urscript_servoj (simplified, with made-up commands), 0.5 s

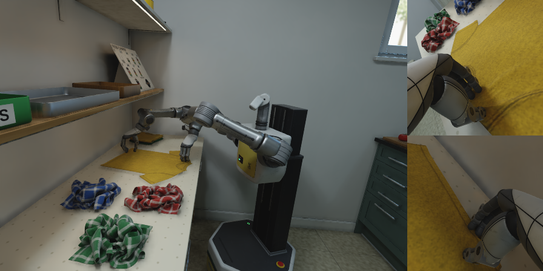R joints 83 71 -76 74 -95 56 -155, 755 -358 817, 1 0 -100, 100 0 1, 32, tips 14 22 135, 25 71 136, 6 68 135, -11 66 131. L joints 121 5 -89 80 -81 103 -34, 437 -171 817, 0 1 -100, -62 -79 -1, 25, tips 15 -31 134, 25 -74 135, 6 -70 136, -11 -66 131. Torso joints 461. Base. Camera 753 1070 1313, -31 -91 -26, -95 30 7
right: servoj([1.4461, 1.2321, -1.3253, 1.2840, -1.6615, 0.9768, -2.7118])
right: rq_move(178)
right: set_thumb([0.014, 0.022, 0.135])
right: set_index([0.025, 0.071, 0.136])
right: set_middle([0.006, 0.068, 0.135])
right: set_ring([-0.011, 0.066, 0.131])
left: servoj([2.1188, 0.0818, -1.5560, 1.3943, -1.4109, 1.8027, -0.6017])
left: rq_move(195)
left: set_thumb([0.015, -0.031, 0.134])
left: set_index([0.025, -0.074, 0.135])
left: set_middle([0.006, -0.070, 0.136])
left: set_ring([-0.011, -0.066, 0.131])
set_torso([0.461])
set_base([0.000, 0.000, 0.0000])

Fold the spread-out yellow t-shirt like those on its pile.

right: servoj([1.4389, 1.2304, -1.3284, 1.2854, -1.6628, 0.9731, -2.7098])
right: rq_move(206)
right: set_thumb([0.014, 0.024, 0.134])
right: set_index([0.025, 0.060, 0.136])
right: set_middle([0.006, 0.059, 0.135])
right: set_ring([-0.011, 0.056, 0.132])
left: servoj([2.1139, 0.0810, -1.5560, 1.3936, -1.4105, 1.7973, -0.6019])
left: rq_move(238)
left: set_thumb([0.017, -0.040, 0.134])
left: set_index([0.025, -0.073, 0.135])
left: set_middle([0.006, -0.069, 0.135])
left: set_ring([-0.011, -0.056, 0.131])
set_base([0.000, 0.000, -0.0002])
